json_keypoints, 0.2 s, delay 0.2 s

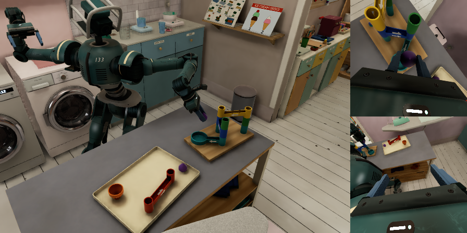R 266 -245 473, 41 73 -55, 89 -46 5, 110. L 114 643 191, -15 55 -82, 96 27 0, 39. Base. Camera 1092 899 889, -76 -32 -57, -39 92 1
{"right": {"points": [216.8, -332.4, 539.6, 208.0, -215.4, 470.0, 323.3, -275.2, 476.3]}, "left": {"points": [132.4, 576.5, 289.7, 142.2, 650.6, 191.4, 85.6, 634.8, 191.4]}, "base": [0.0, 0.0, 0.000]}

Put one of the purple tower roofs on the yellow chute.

{"right": {"points": [216.8, -332.8, 540.0, 208.1, -215.8, 470.4, 323.3, -275.6, 476.7]}, "left": {"points": [99.9, 609.5, 315.1, 71.5, 673.2, 216.9, 54.5, 662.6, 217.0]}, "base": [0.0, -0.1, 0.000]}
